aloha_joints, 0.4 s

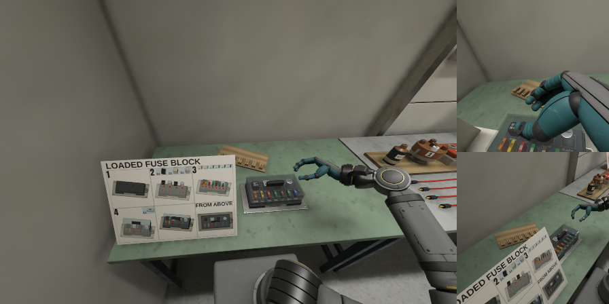R joints 125 80 111 115 -15 63 11, 347 -121 205, 4 88 -47, 100 -4 1, 28, tips 12 19 104, 18 60 105, 3 60 106. Torso joints 476. Base. Camera 23 150 597, 75 -7 -65, -9 -100 0
[2.186, 1.393, 1.935, 2.016, -0.267, 1.093, 0.197, 0.35, 0.012, 0.019, 0.104, 0.018, 0.060, 0.105, 0.003, 0.060, 0.106, 0.476, 0.000, 0.000, 0.000]

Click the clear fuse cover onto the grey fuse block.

done
